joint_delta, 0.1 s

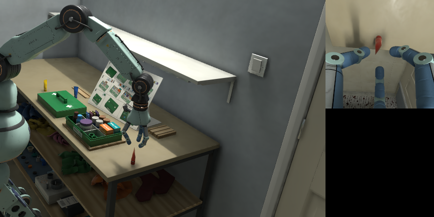R joints 47 41 86 7 48 -25, 377 -419 107, 0 -1 -100, 90 -43 0, 40, tips 0 -28 146, 24 14 147, -25 14 146. Torso joints 286. Base. Camera -406 -1406 779, 63 68 -38, 77 -63 14

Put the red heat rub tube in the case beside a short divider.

R499513499501489498490t500506498i493496497m507496497 B500500500
